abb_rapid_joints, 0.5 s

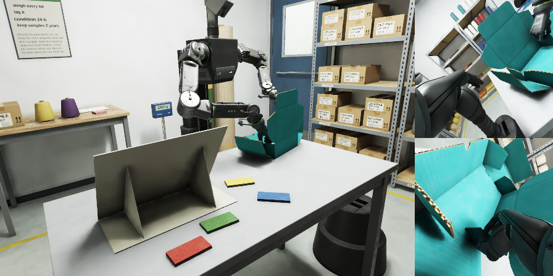R joints 25 42 -59 106 38 -54 -27, 433 -135 847, 24 -27 -93, 26 94 -20, 0, tips 16 35 89, 16 47 89, 5 37 53, -9 36 47, -18 35 42. L joints -44 84 -11 131 -51 -27 111, 356 268 949, 37 -16 -91, -84 36 -41, 81, tips 14 23 98, 18 -89 104, 3 -90 105, -11 -57 103, -30 -66 92. Torso joints 843. Base. Camera 959 -1264 1281, -59 75 -29, 80 60 -5
T_ROB_R: MoveAbsJ [24.9,42.5,-58.7,105.9,38.4,-54.1,-27.4], vmax, fine, tool0;
T_ROB_R: g_MoveTo 0.0;
T_ROB_R: Set_thumb [15.9,35.1,88.9];
T_ROB_R: Set_index [15.7,47.3,89.2];
T_ROB_R: Set_middle [5.5,37.4,53.0];
T_ROB_R: Set_ring [-8.7,36.1,47.2];
T_ROB_R: Set_little [-18.3,35.1,42.5];
T_ROB_L: MoveAbsJ [-44.2,84.2,-11.2,130.7,-51.2,-26.7,111.5], vmax, fine, tool0;
T_ROB_L: g_MoveTo 80.6;
T_ROB_L: Set_thumb [13.6,23.3,97.6];
T_ROB_L: Set_index [17.9,-89.3,104.1];
T_ROB_L: Set_middle [3.1,-89.9,105.5];
T_ROB_L: Set_ring [-11.5,-56.7,103.2];
T_ROB_L: Set_little [-30.3,-66.2,92.2];
Set_torso [842.9];
Set_base [0.0,0.0,0.0];

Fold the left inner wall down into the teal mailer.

T_ROB_R: MoveAbsJ [24.8,42.2,-58.9,105.0,38.3,-53.7,-27.7], vmax, fine, tool0;
T_ROB_R: Set_thumb [16.6,46.2,79.6];
T_ROB_R: Set_index [16.6,41.7,89.0];
T_ROB_R: Set_middle [5.5,37.4,53.1];
T_ROB_R: Set_ring [-8.8,36.3,47.2];
T_ROB_R: Set_little [-18.0,35.1,42.4];
T_ROB_L: MoveAbsJ [-29.1,58.1,-26.7,126.7,-48.9,-33.9,91.2], vmax, fine, tool0;
T_ROB_L: Set_thumb [13.6,24.0,97.2];
T_ROB_L: Set_index [18.0,-89.4,104.6];
T_ROB_L: Set_middle [3.0,-89.7,105.5];
T_ROB_L: Set_ring [-10.3,-48.0,102.3];
T_ROB_L: Set_little [-25.5,-54.6,92.5];
Set_base [0.0,0.2,0.0];
